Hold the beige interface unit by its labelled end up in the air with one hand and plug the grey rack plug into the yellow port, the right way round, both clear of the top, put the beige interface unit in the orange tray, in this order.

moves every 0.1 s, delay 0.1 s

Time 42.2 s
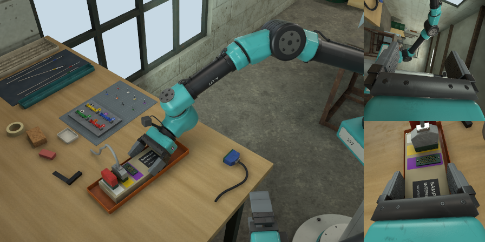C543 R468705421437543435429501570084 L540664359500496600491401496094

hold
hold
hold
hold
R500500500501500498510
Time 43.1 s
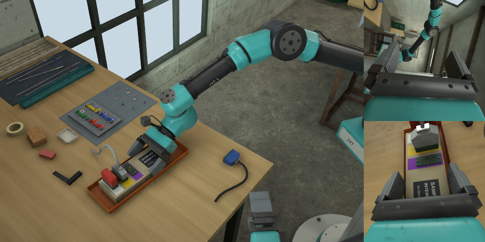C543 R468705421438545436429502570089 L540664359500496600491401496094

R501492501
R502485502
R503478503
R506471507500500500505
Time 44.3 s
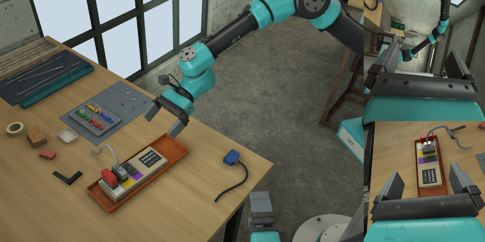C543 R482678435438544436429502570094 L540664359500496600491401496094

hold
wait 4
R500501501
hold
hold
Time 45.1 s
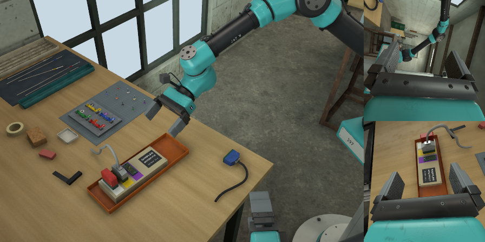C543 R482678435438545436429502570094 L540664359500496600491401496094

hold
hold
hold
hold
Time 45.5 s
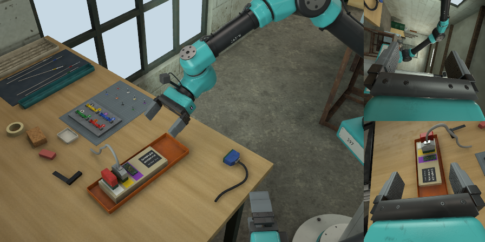C543 R482678435438545436429502570094 L540664359500496600491401496094

hold
hold
hold
hold
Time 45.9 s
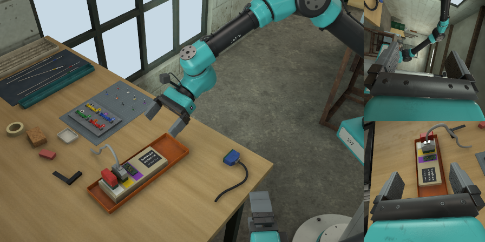C543 R482678435438545436429502570094 L540664359500496600491401496094

done
